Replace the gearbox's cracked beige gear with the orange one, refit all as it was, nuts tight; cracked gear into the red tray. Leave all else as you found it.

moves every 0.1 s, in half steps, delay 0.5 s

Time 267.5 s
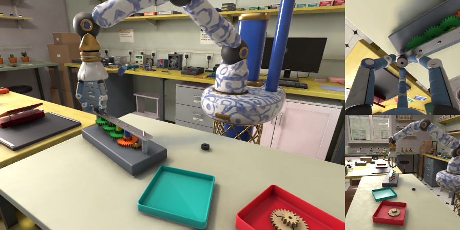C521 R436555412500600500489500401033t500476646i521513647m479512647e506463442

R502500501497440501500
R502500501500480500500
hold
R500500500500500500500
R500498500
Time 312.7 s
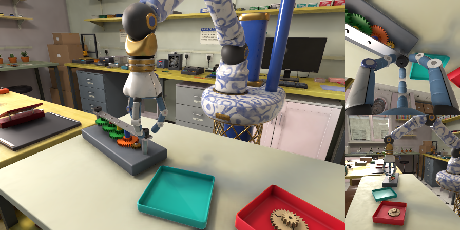C521 R483555367500600500581500441032t500476647i521512647m479512646e526456427

hold
hold
R500502500498502499500t500503500i497498500m502499500
Rt500506500i496497500m504498500
R500500500501502498500i496497500
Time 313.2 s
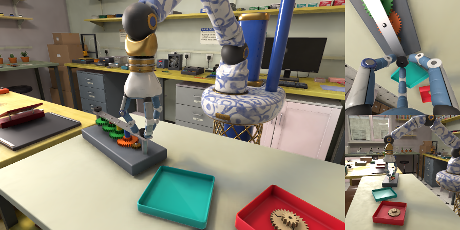C521 R483555367500600500599500487032t500476647i521512647m479512646e524457428

R500500500501504498500t500506500i495497500m504498500
R503500499500504500500t500500499i495497499m504498500
R502500501500506500500i499500499m504498500
R500500500500518500500t500505498i496498498m502498499
R500500500500536500500t500511496i492496496m506496496
R500500500502566501500i490495496m507495496
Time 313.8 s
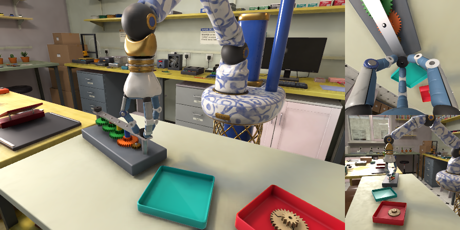C521 R483555367500600500599500486025t500480647i518510647m482511646e523457428

R500500500502594501500
R503500499500608500500t500510496i490494495m508493495
R502500501500612500500t500511496i489493495m509493495
R500500500502612501500t500512495i488493494m511492494
R500500500503612499500
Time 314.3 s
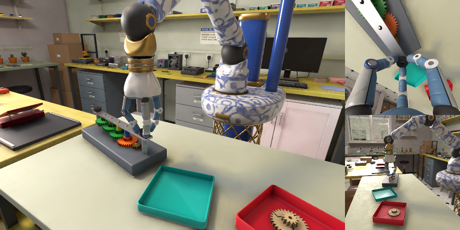C521 R483555367501600499596499471022t500481647i517509647m484510646e524457428

R502500501500612500500
R502500501500610500500
R502500501502610501500e526506479
R500500500502612501500
R502500501500610500500
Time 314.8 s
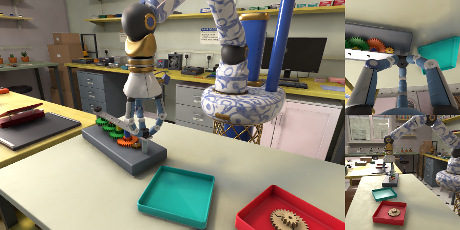C521 R483555367500600500531500405020t500482647i516509646m484510646e530457423

R502500501500610500500
R502500501502612501500
R502500501502612501500t500510496i488491494m510490494
R502500501500612500500
R502500501500610500500
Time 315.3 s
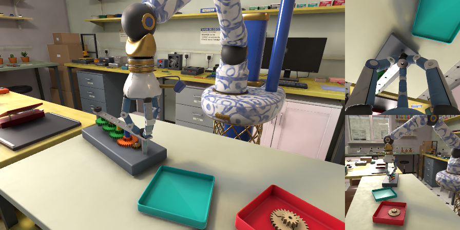C521 R483555367500600500433500425020t500482647i515510646m484510646e536458418

R502500501500610500500e524516478
R502500501503610499500
R502500501503612499500
R502500501502610501500
R502500501502610501500
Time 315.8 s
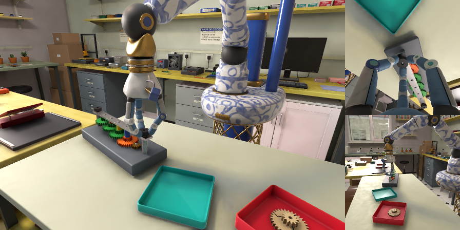C521 R483555367500600499402500520020t500482647i516510647m485510646e541460414

R503500499500610500500
R503500499500612500500
R502500501502612501500
R502500501502612501500i487492493m509489494
R500500500500604500500e518524480
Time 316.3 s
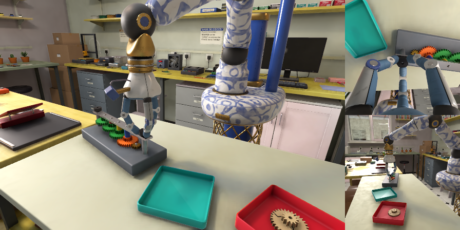C521 R483555367500600500467500594020t500482647i516509647m485510646e547464409

R500500500500564500500
R500500500500522500500
R500500500501504498500
Rt500510496i490494495m507491495
Rt500508496i492495496m505492496
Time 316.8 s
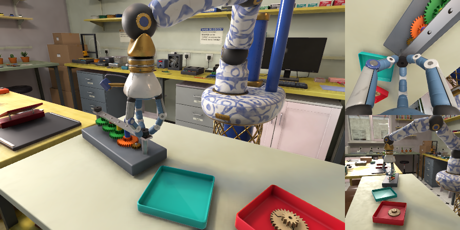C521 R483555367500600500565500576020t500482647i516509647m485510646e552469404

Rt500506497i494496497m504494497
R501498498500498500500t500502499i498499499m502498499
R501498498500492500500t500500501i501500500m500501500
R500498500500480500500t500499500i501500500m499501500
R500498500500462500500t500498500i501501500m498501500
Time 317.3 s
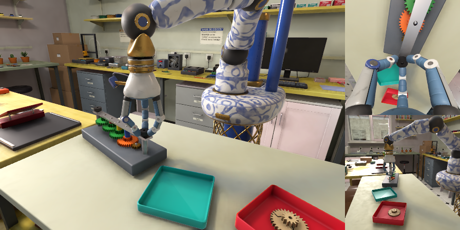C521 R483555367501600500584500554020t500481647i516509647m485509646e553471402

R500498500498432499500i502501500m498501500
R502498501498406499500t500495499i504502499m496502500
R499500502500396500500t500496499
R500500500500394500500t500498499i502501499
R500500500498392499500i500501500
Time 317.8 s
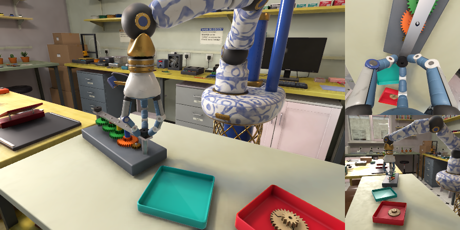C521 R483555367501600500580500561024t500480648i518510647m484510646e553471403

R499498502498392499500
R500498500498392499500m499500500e486486515
R500500500498392499500
R500500500500392500500
R499500502500392500500
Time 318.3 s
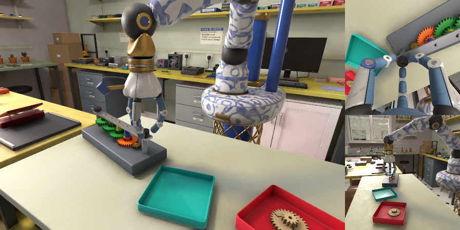C521 R483555367501600500509500600033t500475647i521512646m480512646e549466407

R500500500498394499500
R500500500498394499500
R502500501498392499500
R500498500498392499500
R500498500498392499500
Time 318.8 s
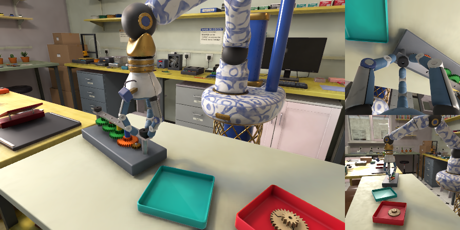C521 R483555367501600500420500561033t500475646i521513646m479512646e544462411

R500500500500394500500
R500500500500394500500e485496512
R500500500498392499500
R500500500498392499500
R500500500500392500500
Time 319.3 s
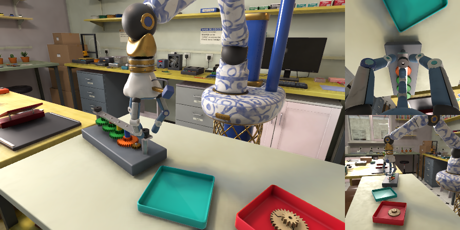C521 R483555367500600500406500465033t500475646i521513646m479512646e538459417

R500498500500392500500
R500498500498394499500
R500500500498394499500
R500500500500392500500
R500500500500392500500
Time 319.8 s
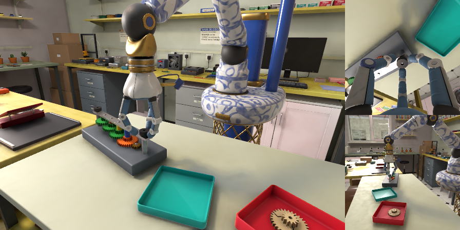C521 R483555367500600499479500402033t500475646i521513646m479512646e533457421

R500500500498392499500
R500500500498394499500e484502514
R500500500498392499500
R502500501500392500500
R499500502500392500500
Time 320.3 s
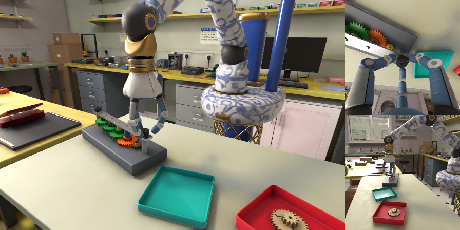C521 R483555367500600500571500430033t500475646i521513646m479512646e527457426

R500500500498394499500
R500498500498400499500
R500498500497436501500
hold
R500500500500498500500
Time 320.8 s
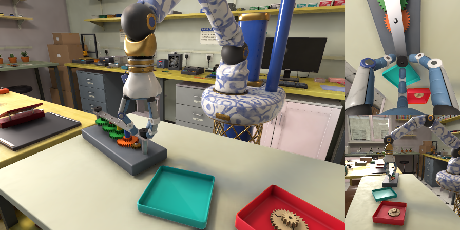C521 R483555367501600500597499524033t500475646i521513646m479512646e521458430

R500500500
Rt500502500i498499500m502499500
Rt500505500i497497500m504498500
R500500500500502500500i496497500
Rt500505500i496497500m504498500
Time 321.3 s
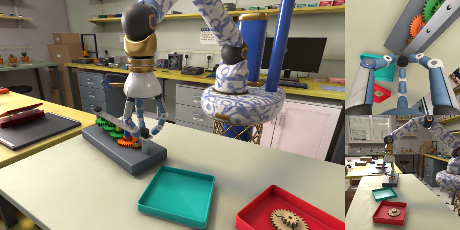C521 R483555367500600499561500580033t500475646i521513646m479512646e517458433

R500500500502504501500t500505500i496498500m504498500
Rt500499500i500501500m504498500
R502500501500506500500i501500500m502499500
R502500501500518500500t500505498i494497497m504497498
R500500500500536500500t500510497i489494495m507495496
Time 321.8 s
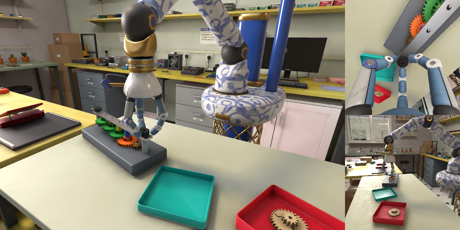C521 R483555367500600500561500579026t500479646i519511646m481511646e517459433

R500500500500564500500
R500500500500590500500
R502500501502604501500t500509496i490494496m507495496
R502500501502606501500i489494495m508495495
R502500501500606500500t500511495i488493494m510494494
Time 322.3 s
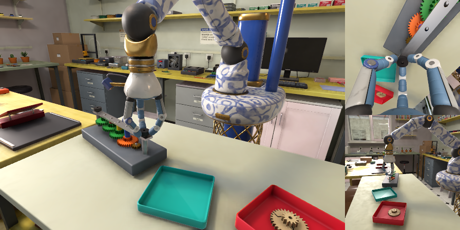C521 R483555367500600500567500574024t500479647i518510647m485509647e518458432

R502500501500604500500
R502500501503606499500
R502500501503606499500
R502500501502606501500
R503500499500604500500
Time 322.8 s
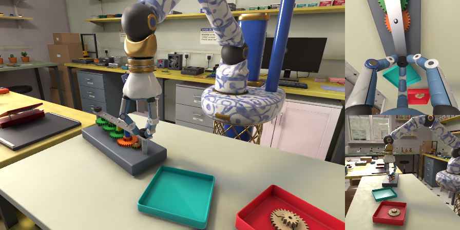C521 R483555367500600500600500503021t500481647i517509646m485509646e522457429

R503500499500604500500
R503500499502604501500
R503500499502606501500
R503500499500606500500
R502500501500606500500i490492494m511493494
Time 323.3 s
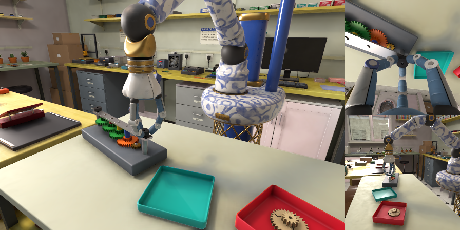C521 R483555367500600500558500418021t500481647i516509646m485509646e527457425

R502500501502606501500
R503500499502604501500
R503500499502604501500
R503500499502604501500
R502500501501606503500i489493495m510491495
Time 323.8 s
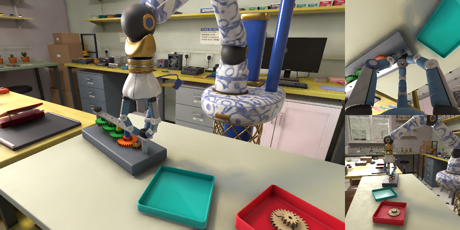C521 R483555367500600500464500407021t500481647i516509646m484509646e533458421

R502500501499606502500e526510479
R502500501500604500500i487495495m509489495
R501500498502606501500i486496494m508488495
R500500500502606501500i485498494m507487494
R500500500501606503500
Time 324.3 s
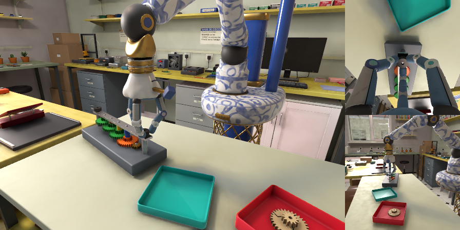C521 R483555367501600501402501478020t500482646i517508646m485511646e538459416

R502500501502606501500i484500494m506485494
R502500501500606500500i484501494m505483494
R500500500499600502500
R500500500502564501500i484502495m502482495
R497500501502524501500i482503494
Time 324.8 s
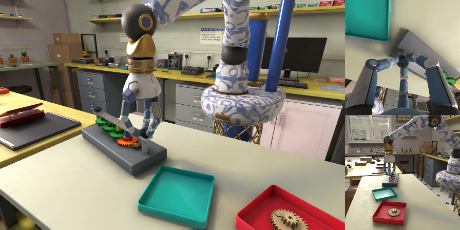C521 R483555367500600500428500569021t500482646i519506646m487512646e544462411

hold
hold
Rt500507497i489500496m506490496
Rt500503499i496501499m502497499
R502498501t500499500i501500500m499500500
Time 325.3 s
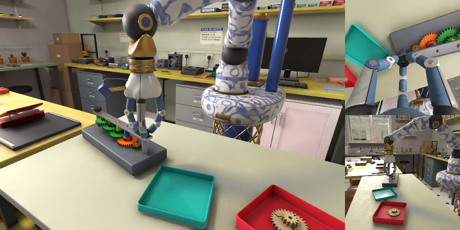C521 R484556367500600500504500600020t500482646i520505646m486509646e548465407

Rt500499500i501501500m499501500
Rt500498500i501502500m498501500
Rt500498500i501502500m498501500
Rt500494500i504505500m495502500
Rt500489500i508509500m490505500
Rt500485500i511511500m486508500
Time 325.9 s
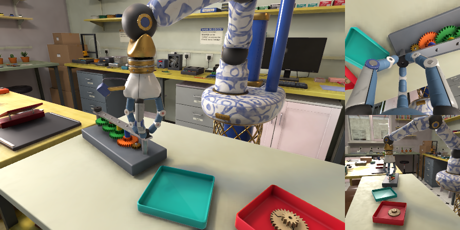C521 R483555367500600500506500600023t500481647i520504646m484510646e548465407

Ri509509500
Ri506506500m492504500
Rt500497500
hold
hold
R499498502
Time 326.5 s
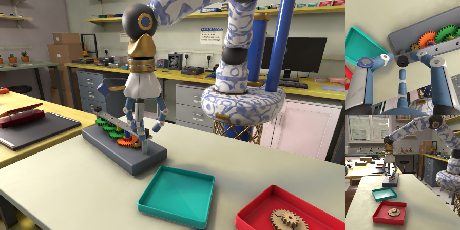C521 R483555367500600500506500600049t500467647i529514646m473516646e548465407

R499486502
R500470500
R501452498
R500440500
R500430500
R500426500
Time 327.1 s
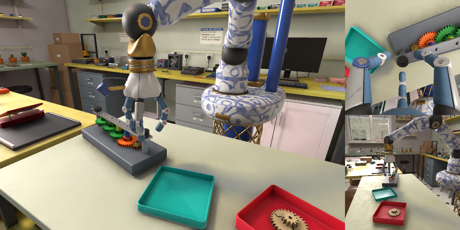C521 R483555367500600500506500600060t500462647i533518646m467519646e548465407

R498438499
R498456499
R500478500
R500492500
hold
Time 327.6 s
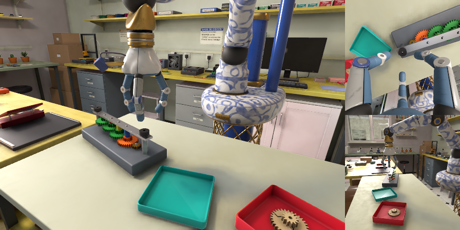C521 R483540367500600500506500600060t500462647i533519646m467519646e549461411

hold
hold
hold
hold
hold
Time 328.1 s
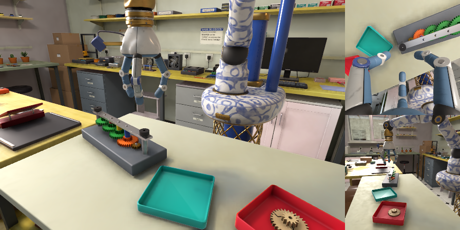C521 R483532367500600500506500600060t500462647i533519646m467519646e549458413

hold
hold
hold
hold
hold
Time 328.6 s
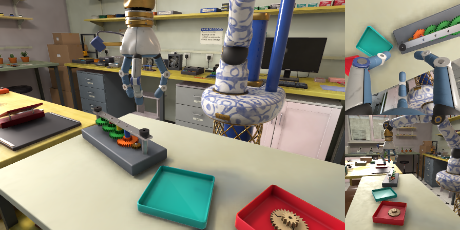C521 R483532367500600500506500600060t500462647i533519646m467519646e549458413

hold
hold
hold
hold
hold
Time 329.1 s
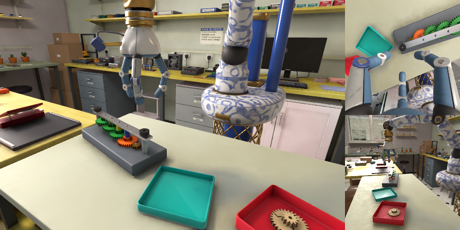C521 R483532367500600500506500600060t500462647i533519646m467519646e549458413

done
